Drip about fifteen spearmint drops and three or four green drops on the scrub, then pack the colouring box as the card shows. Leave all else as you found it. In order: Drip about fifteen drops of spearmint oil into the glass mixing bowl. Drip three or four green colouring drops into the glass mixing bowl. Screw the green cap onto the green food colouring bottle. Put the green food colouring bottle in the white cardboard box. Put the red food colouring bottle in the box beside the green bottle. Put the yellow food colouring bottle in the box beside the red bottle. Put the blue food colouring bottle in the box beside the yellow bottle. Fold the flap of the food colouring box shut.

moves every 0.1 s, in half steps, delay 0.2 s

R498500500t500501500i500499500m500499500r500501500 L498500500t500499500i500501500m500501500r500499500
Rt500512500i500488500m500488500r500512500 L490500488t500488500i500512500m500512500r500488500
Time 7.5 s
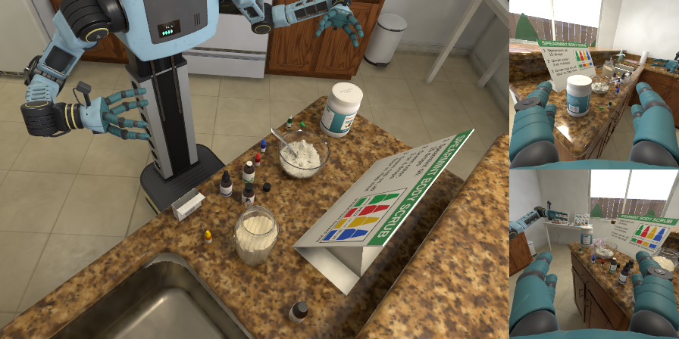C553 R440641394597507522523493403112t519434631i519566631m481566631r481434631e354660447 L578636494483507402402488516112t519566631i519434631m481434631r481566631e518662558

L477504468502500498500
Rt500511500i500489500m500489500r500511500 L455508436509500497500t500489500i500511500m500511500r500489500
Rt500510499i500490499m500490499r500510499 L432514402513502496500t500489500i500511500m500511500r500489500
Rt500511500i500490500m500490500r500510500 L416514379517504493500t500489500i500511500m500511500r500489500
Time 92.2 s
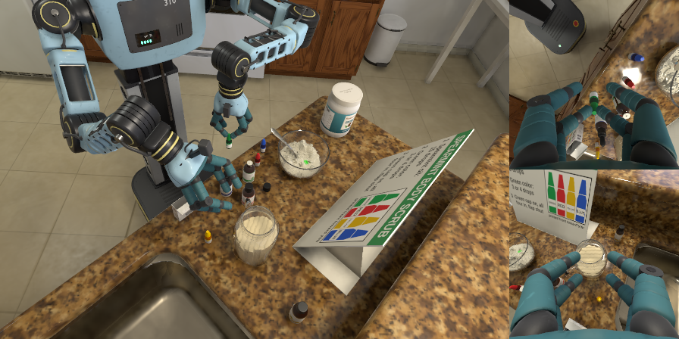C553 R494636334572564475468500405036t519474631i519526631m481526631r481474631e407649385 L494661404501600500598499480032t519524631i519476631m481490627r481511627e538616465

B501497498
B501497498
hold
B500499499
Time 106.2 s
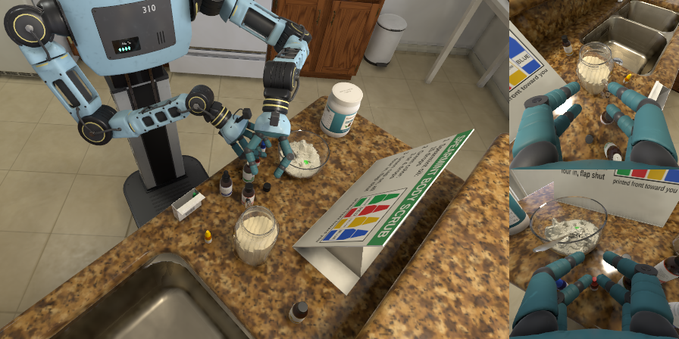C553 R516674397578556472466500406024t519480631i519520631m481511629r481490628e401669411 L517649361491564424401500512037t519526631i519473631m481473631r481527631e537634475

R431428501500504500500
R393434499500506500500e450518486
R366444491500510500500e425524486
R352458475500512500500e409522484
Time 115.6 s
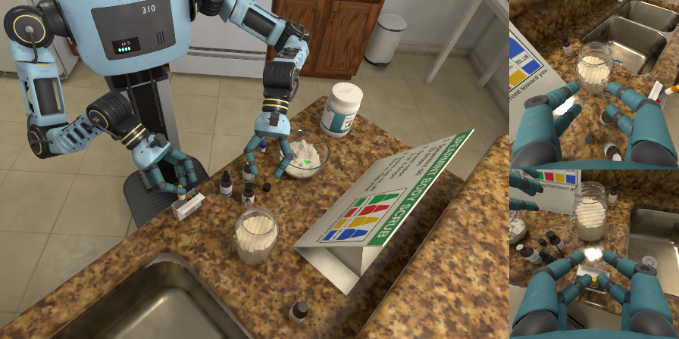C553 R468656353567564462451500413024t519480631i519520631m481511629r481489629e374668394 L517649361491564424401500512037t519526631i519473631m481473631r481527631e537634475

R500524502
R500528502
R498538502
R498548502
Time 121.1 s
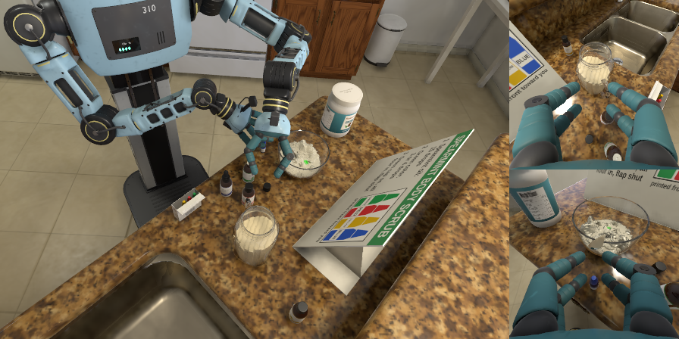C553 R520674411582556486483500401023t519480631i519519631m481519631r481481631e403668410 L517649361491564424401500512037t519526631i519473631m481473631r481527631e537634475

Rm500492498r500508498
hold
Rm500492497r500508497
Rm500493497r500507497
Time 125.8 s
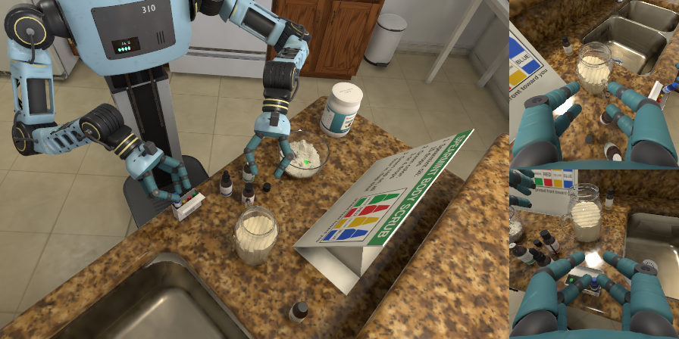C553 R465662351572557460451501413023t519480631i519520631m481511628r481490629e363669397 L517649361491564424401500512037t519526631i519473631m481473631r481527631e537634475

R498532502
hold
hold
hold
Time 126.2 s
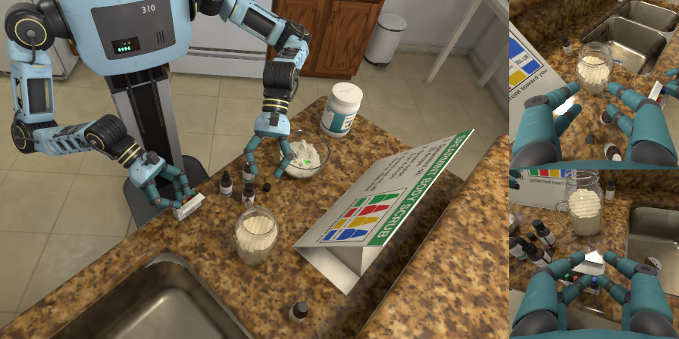C553 R465669351572557460451501413023t519480631i519520631m481511628r481490629e361670399 L517649361491564424401500512037t519526631i519473631m481473631r481527631e537634475

hold
Rm500495498r500505498 Lt500506500i500495500m500494500r500506500
Rm500498499r500502499 Lt500510500i500491500m500491500r500509500
Rt500499500i500501500m500501500r500499500 Lm500491500r500509500
R498496502t500497500i500503500m500503500r500497500 L496500501
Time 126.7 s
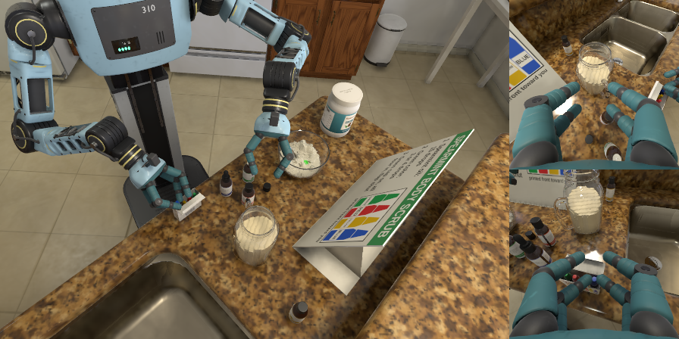C553 R465669351572557460451501413023t519480631i519520631m481511628r481490629e361670400 L517649361491564424401500512041t519529631i519471631m481471631r481529631e537634475

R491482505t500498500 L478504499500504500500
R481464505i500502500m500502500 L454508495502512500500
R455444501502500502500m500506501r500494501 L419512487502526498500
R428436493503500505500m500507502r500493502 L389514482504540499500
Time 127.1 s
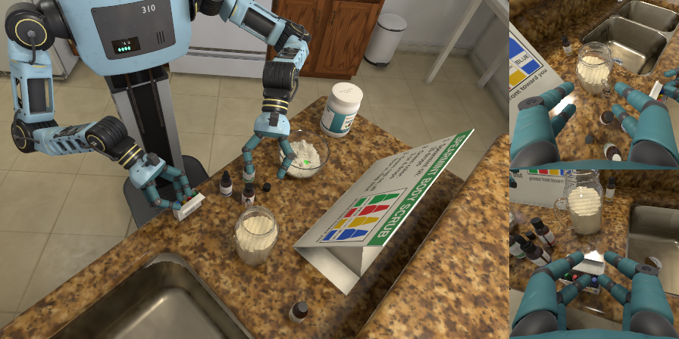C553 R465669351572557460451501413027t519478631i519522631m481513629r481487629e361670400 L516649361490564424401500513055t519536631i519465631m481464631r481536631e537634475

R398446482505500509500m500507502r500493502e435468478 L366512479507554497500
R379466473504500511500r500495501e415464487 L352510477509566497500
R379490471504500511500m500503501 L350514476509568495500
R393508475504500511500r500498500 L354526479509566495500e453500416
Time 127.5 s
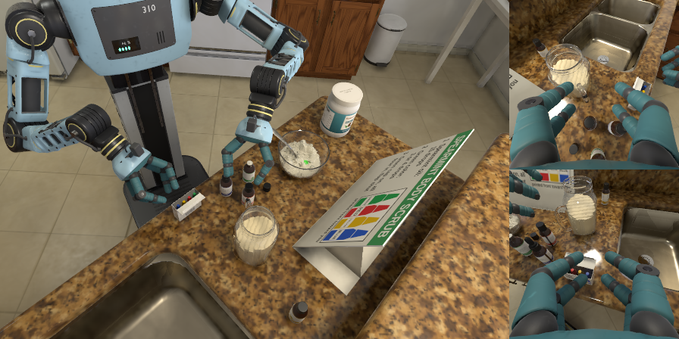C553 R453659349570560461451501413028t519478631i519522631m481520630r481481630e352666396 L498652358475566430406501534056t519536631i519464631m481464631r481536631e533636465

R418514481 L373538484507554497500
R441516487m500501500 L399546488502540498500
R464510494 L432548493502524500500
L462544498500512500500
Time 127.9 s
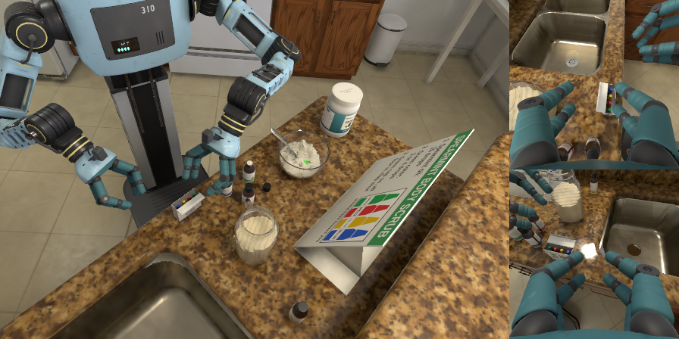C553 R437660345567564462451500413028t519478631i519522631m481521631r481478631e341662399 L475656354455570445423500564056t519536631i519464631m481464631r481536631e525637453

L484530501
hold
hold
hold
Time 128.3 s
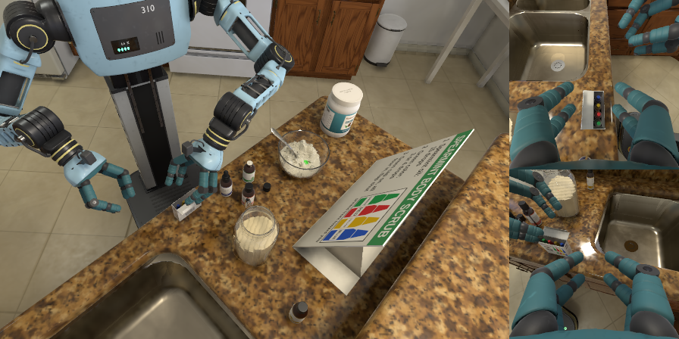C553 R434661344567564462451500413028t519478631i519522631m481522631r481478631e339661400 L469663353451571449428500570056t519536631i519464631m481464631r481536631e523639451

hold
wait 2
R502500502 L503498505
hold
L503498505
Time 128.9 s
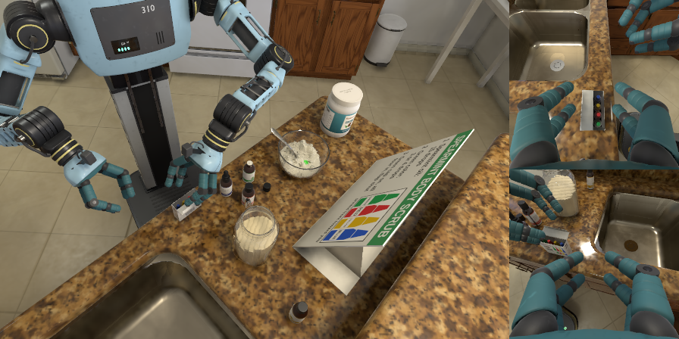C553 R434661344567564462451500413028t519478631i519522631m481522631r481478631e339661400 L469663353451571449428500570056t519536631i519464631m481464631r481536631e523640452

hold
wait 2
L500516502
L500532502
L499544504
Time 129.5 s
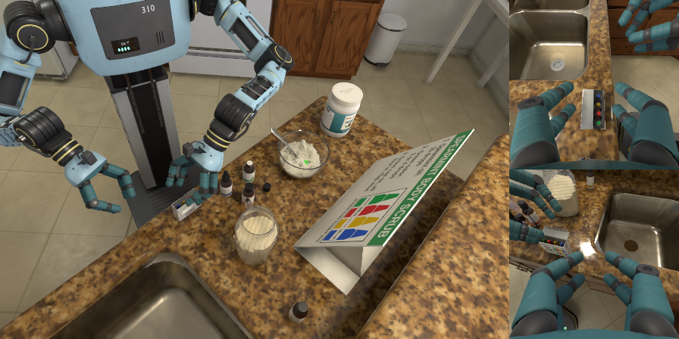C553 R434661344567564462451500413028t519478631i519522631m481522631r481478631e339662400 L469663354451571449428500570056t519536631i519464631m481464631r481536631e523640452

L499546504
L497542506
L497536506
L494522509
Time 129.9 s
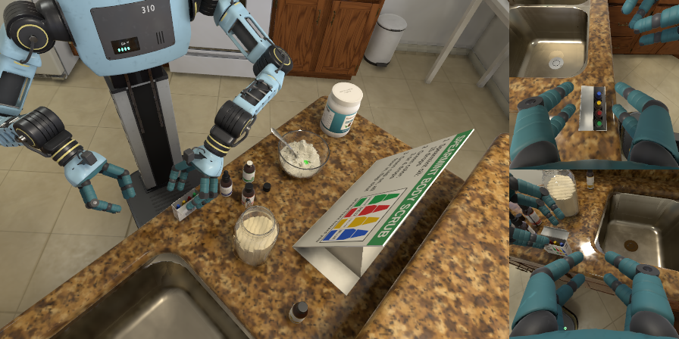C553 R434661344567564462451500413028t519478631i519522631m481522631r481478631e339662400 L469670354451571449428500570056t519536631i519464631m481464631r481536631e522643453

L490508513
L488492514
L488482514
L490474515
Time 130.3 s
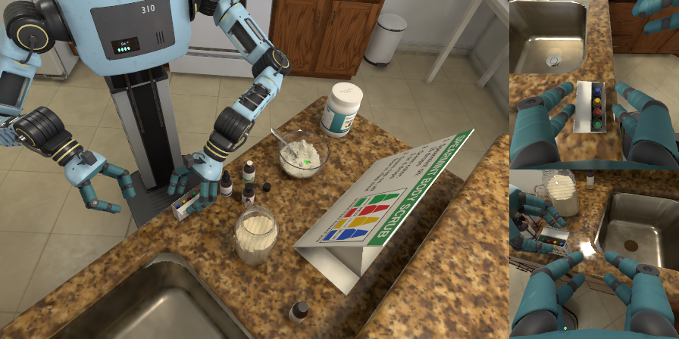C553 R434661344567564462451500413028t519478631i519522631m481522631r481478631e339662400 L468674355451571449428500570056t519536631i519464631m481464631r481536631e522644454

L490472513
L488472514
L485476518
L483480520
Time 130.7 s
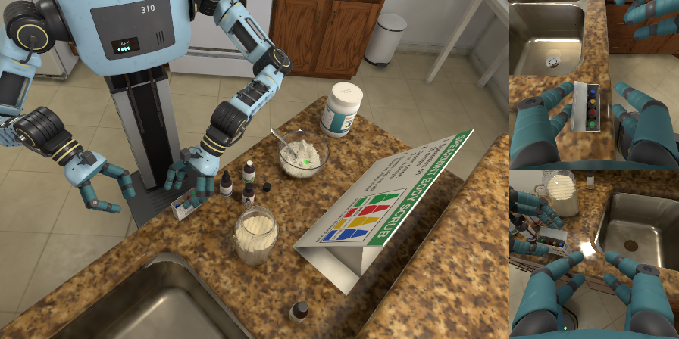C553 R434661344567564462451500413028t519478631i519522631m481522631r481478631e339662400 L466670357451571449428500569056t519536631i519464631m481464631r481536631e523643454

L483486520e506492501
L483492520
L483498518500502500500
L485502516
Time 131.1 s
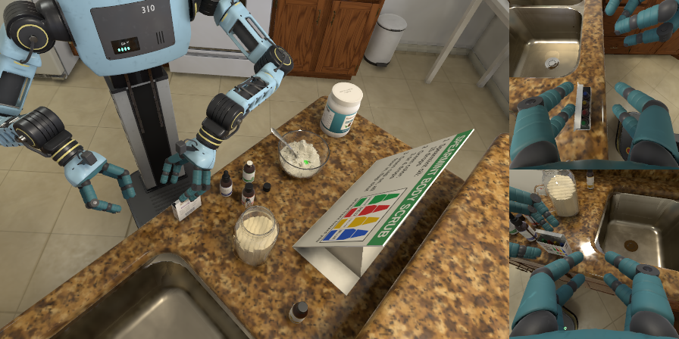C553 R434661344567564462451500413028t519478631i519522631m481522631r481478631e339662400 L464667359451571449428500569056t519536631i519464631m481464631r481536631e524642455

L485506516
L488508514
L490510513
L494508509
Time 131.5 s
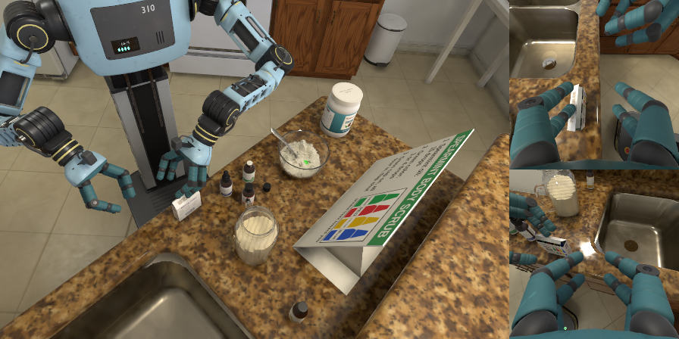C553 R434661344567564462451500413028t519478631i519522631m481522631r481478631e339662400 L461667361451571449429500570056t519536631i519464631m481464631r481536631e524643456

hold
hold
hold
hold
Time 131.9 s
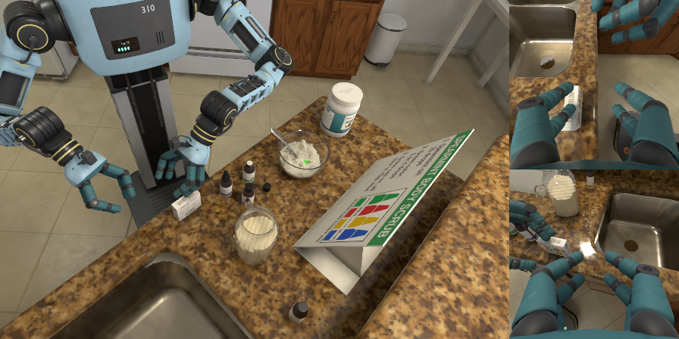C553 R434661344567564462451500413028t519478631i519522631m481522631r481478631e339662400 L460669362451571449429500570056t519536631i519464631m481464631r481536631e524643456

L499476504
L505452505500496500500
L526426516498488502500
L552414530498474502500
L587424552495460503500
